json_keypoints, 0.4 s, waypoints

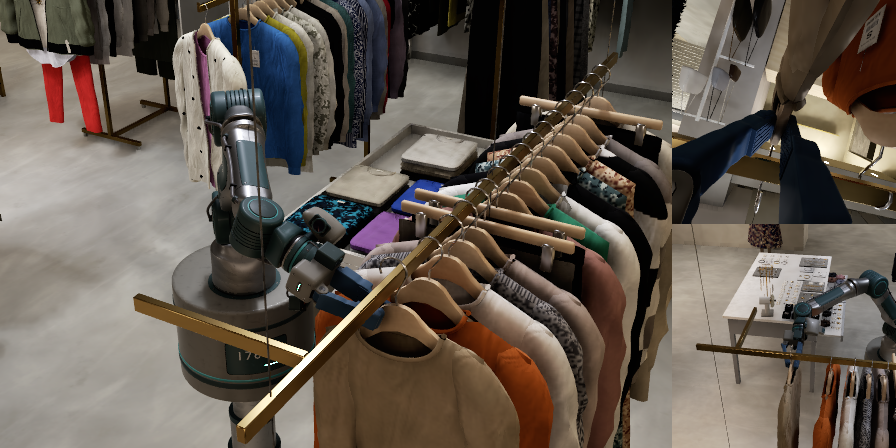R 804 109 1501, 66 66 -35, -71 71 -1, 12. Camera 1927 -251 2298, -85 22 -48, 25 97 -1
{"arm": {"points": [724.4, 29.6, 1543.4, 815.1, 97.7, 1501.2, 792.7, 120.0, 1500.9]}}

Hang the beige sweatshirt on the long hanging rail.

{"arm": {"points": [713.2, 25.5, 1534.2, 798.8, 97.2, 1488.9, 784.6, 111.3, 1489.0]}}
